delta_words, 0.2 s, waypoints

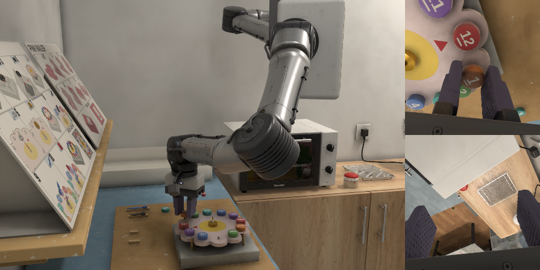R 451 54 1896, 0 100 0, 27 0 96, 94. L -51 436 1037, 0 100 0, -91 0 40, 25. Base. Camera 542, 0 21 98, 100 1 0

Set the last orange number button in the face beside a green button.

R right 0 L down 9 tipaway 0 close 9
